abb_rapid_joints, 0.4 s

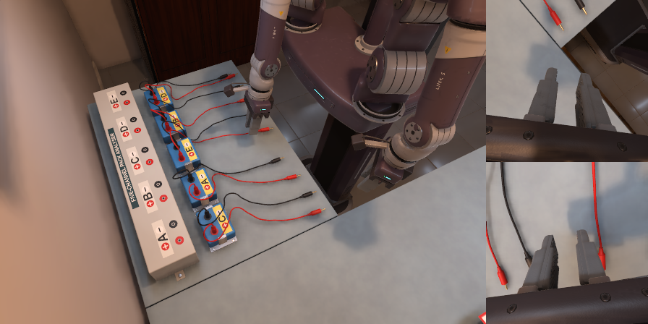R joints -37 3 68 99 -141 3 7, 309 -13 83, 20 11 -97, -15 -98 -14, 25. L joints 62 -9 37 133 -158 -25 -133, 177 336 199, 11 -14 -98, -77 -64 1, 25. Torso joints 799. Base. Camera 613 550 870, -24 -49 -84, -90 43 0
T_ROB_R: MoveAbsJ [-36.6,3.1,67.8,98.6,-141.0,3.4,7.1], vmax, fine, tool0;
T_ROB_R: g_MoveTo 25.1;
T_ROB_L: MoveAbsJ [62.4,-9.5,37.1,133.1,-158.1,-25.1,-133.2], vmax, fine, tool0;
T_ROB_L: g_MoveTo 25.1;
Set_torso [799.3];
Set_base [0.0,0.0,0.0];

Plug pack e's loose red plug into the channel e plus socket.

T_ROB_R: MoveAbsJ [-29.3,11.9,65.2,96.1,-145.5,-14.3,6.3], vmax, fine, tool0;
T_ROB_L: MoveAbsJ [62.3,-9.5,37.1,133.2,-158.0,-25.0,-133.2], vmax, fine, tool0;
Set_base [0.0,0.1,0.0];
